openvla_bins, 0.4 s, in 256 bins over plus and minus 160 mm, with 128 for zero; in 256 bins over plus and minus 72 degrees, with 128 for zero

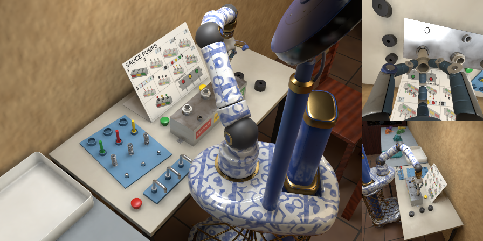R 191 -256 1837, 1 69 72, -86 37 -35, 25, tips 0 -20 146, 19 11 146, -18 11 146. Base. Camera 2153, -1 -69 -72

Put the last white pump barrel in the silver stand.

128 156 158 128 128 128 20 128 128 128 128 128 128 128 128 128 128 128 128
